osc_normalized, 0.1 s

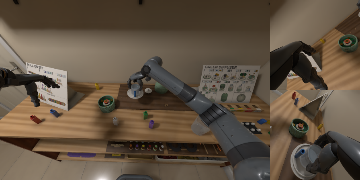R 617 14 172, 0 0 -100, 37 93 0, 54, tips 17 10 124, 27 81 124, 6 81 125, -14 43 57. L 427 428 291, -1 1 -100, -100 0 1, 96, tips 17 13 122, 29 -106 123, 6 -107 125, -18 -107 121. Base. Head 2 43. Camera 133 2 604, 73 2 -68, 3 -100 0

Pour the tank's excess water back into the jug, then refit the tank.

[-0.003, -0.090, 0.006, 0.000, 0.000, 0.000, 0.18, 0.000, 0.000, 0.000, 0.000, 0.000, 0.000, 0.000, 0.000, 0.000, 0.000, 0.000, 0.000, 0.000, 0.000, 0.000, 0.000, 0.000, 0.000, -1.00, 0.000, 0.000, 0.000, 0.000, 0.000, 0.000, 0.000, 0.000, 0.000, 0.000, 0.000, 0.000, 0.000, 0.000, 0.000, 0.000, 0.000]
